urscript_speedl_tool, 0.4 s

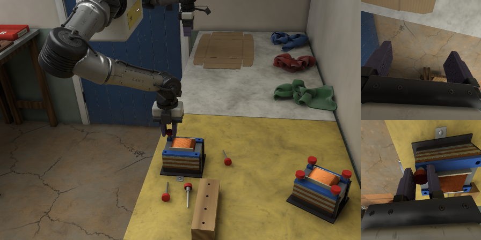R -66 683 1005, 0 100 0, 99 0 -13, 23. L 16 614 1815, 0 100 0, -13 0 -99, 94. Base. Camera 793, -2 54 84, 100 4 0

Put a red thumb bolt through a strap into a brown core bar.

speedl(in_tool([0.000, 0.000, 0.000, 0.00, -0.01, 1.30]), a=5) # right
rq_move(151) # right
speedl(in_tool([0.000, 0.000, 0.000, 0.00, 0.00, 0.00]), a=5) # left
rq_move(0) # left
set_base([0.000, 0.000, 0.000])
